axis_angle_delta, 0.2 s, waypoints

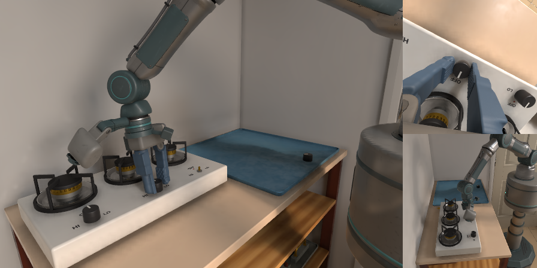R 437 461 82, -16 -7 -99, -40 91 0, 32. Base. Camera -118 664 387, 81 -51 -28, -54 -84 -3

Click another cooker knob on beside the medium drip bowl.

position: 0.0 0.1 0.1; rotation: 0.32 -0.93 0.16 0.2; gripper: 2.3
base: 0.0 0.0 0.0
